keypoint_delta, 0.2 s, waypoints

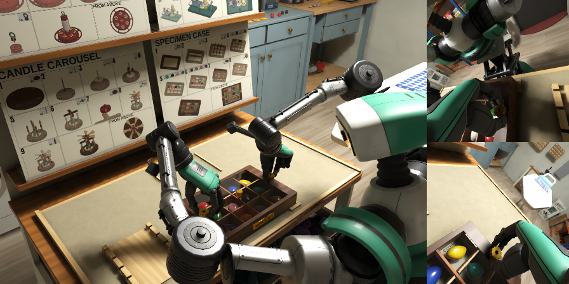R 171 638 912, -1 100 0, 53 0 85, 19, tips 15 29 124, 24 63 125, 6 64 126, -10 43 56, -22 42 51. L -20 638 747, 1 100 0, -96 1 29, 20, tips 15 -30 124, 24 -64 125, 6 -65 125, -11 -43 56, -22 -42 51. Base. Camera 709, 0 50 87, 100 -1 0

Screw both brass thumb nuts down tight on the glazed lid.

R499500500507500492497500508t500499500i500502500m500501500r500500500l501500500 L501500501494500493506500508t500501500i500499500m500499500r500500500l501501501 B500500500
